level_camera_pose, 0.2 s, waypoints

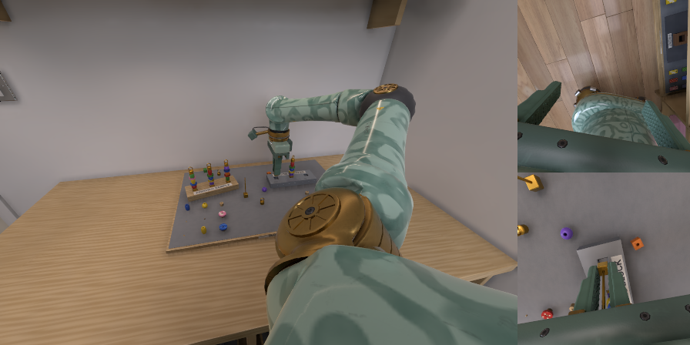R 64 367 610, 0 100 1, -18 -1 98, 13. L -301 703 -154, 0 100 0, 28 0 96, 110. Base. Head -74 32. Camera 1285, 0 53 85, 100 0 0
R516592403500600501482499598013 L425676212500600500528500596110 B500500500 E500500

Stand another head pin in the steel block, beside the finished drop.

R516592402500600500480500598000 E501500
